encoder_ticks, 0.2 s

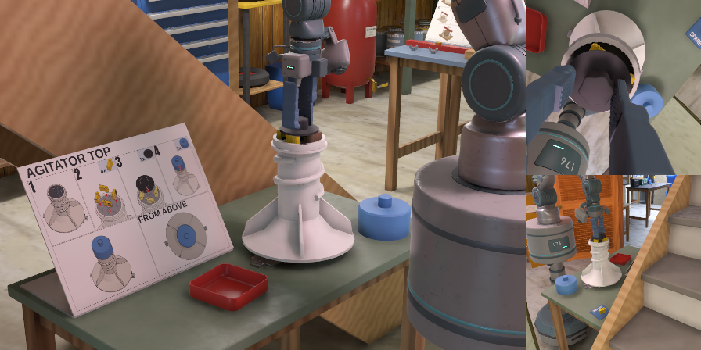R joints -11 27 114 0 39 164, 512 95 290, 1 0 -100, 45 -89 0, 47. Torso joints 255. Base. Camera -925 1053 778, 81 -48 -34, -51 -86 0
1922,2353,3345,2049,2487,3914,47,255,0,0,2048

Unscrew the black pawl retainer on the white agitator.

1920,2353,3345,2049,2488,3905,7,255,0,0,2048
